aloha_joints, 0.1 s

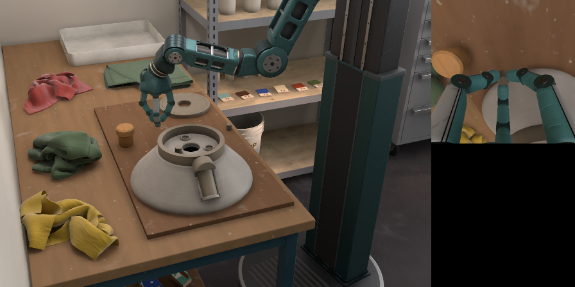R joints 25 17 88 -21 -71 -147, 476 -228 910, 1 0 -100, -53 84 0, 14, tips 0 -15 152, 13 8 152, -14 8 152. Torso joints 788. Base. Camera 1088 1117 1673, -45 -74 -50, -86 52 0
[0.438, 0.293, 1.543, -0.375, -1.237, -2.558, 0.10, 0.000, -0.015, 0.152, 0.013, 0.008, 0.152, -0.014, 0.008, 0.152, 0.788, 0.000, 0.000, 0.000]

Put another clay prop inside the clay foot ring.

[0.353, 0.278, 1.730, -0.399, -1.426, -2.564, 0.00, 0.000, -0.009, 0.150, 0.007, 0.004, 0.149, -0.007, 0.004, 0.149, 0.788, 0.000, 0.000, 0.000]
